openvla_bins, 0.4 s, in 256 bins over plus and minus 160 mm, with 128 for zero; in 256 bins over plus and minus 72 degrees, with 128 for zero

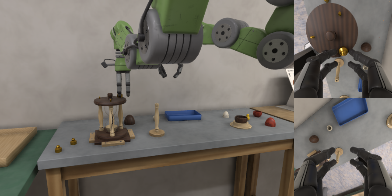R 110 -110 915, 0 98 20, 96 5 -28, 37, tips 18 -27 147, 18 26 147, -18 26 147, -18 -26 147. L -102 -24 849, 1 98 20, -11 -20 97, 28, tips 19 22 147, 18 -22 147, -18 -21 146, -18 21 147. Base. Camera 334, -1 -98 -20

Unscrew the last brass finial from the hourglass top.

128 128 128 128 128 128 75 128 128 128 128 128 128 128 128 128 128 128 128 127 132 123 129 171 137 11 128 125 128 128 132 128 128 132 129 128 124 128 128 128 128
